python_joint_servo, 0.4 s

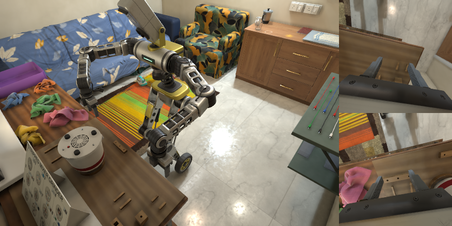R joints 90 30 -97 89 -91 83 59, 487 -122 143, 2 -1 -100, 0 100 -1, 70. L joints 97 64 -107 72 -84 79 7, 485 470 143, 2 1 -100, 0 100 1, 70. Torso joints 394. Base. Camera 798 862 927, -52 -53 -67, -69 72 -3
right.servo_j([1.570, 0.530, -1.685, 1.556, -1.592, 1.449, 1.024])
right.gripper.move(0.070)
left.servo_j([1.690, 1.119, -1.876, 1.255, -1.470, 1.381, 0.119])
left.gripper.move(0.070)
torso.move(0.394)
base.move(0.000, 0.000, 0.000)

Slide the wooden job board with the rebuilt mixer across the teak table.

finish()
